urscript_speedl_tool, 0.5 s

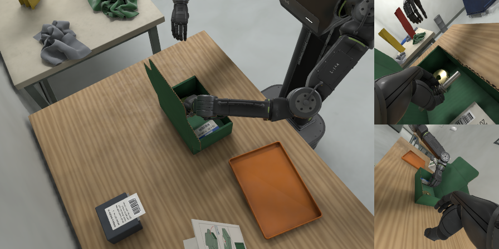R -64 918 939, -1 99 -14, -7 -14 -99, 46, tips 12 10 105, 17 69 105, 3 68 105, -11 69 102, -23 71 91. L -25 1028 638, 0 100 0, 52 0 -86, 14, tips 14 -29 103, 18 -55 105, 4 -56 105, -11 -56 103, -23 -53 92. Base. Camera 1872, -5 87 49, 100 6 0

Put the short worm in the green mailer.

speedl(in_tool([0.000, 0.000, 0.000, 0.00, 0.00, 0.00]), a=5) # right
rq_move(108) # right
set_thumb([0.000, 0.000, 0.000]) # right
set_index([0.000, 0.000, 0.000]) # right
set_middle([0.000, 0.000, 0.000]) # right
set_ring([0.000, 0.000, 0.000]) # right
set_little([0.000, 0.000, 0.000]) # right
speedl(in_tool([0.000, 0.000, 0.064, 0.00, 0.00, 0.00]), a=5) # left
rq_move(255) # left
set_thumb([0.000, 0.000, 0.000]) # left
set_index([0.000, 0.000, 0.000]) # left
set_middle([0.000, 0.000, 0.000]) # left
set_ring([0.000, 0.000, 0.000]) # left
set_little([0.000, 0.000, 0.000]) # left
set_base([0.000, 0.000, 0.000])
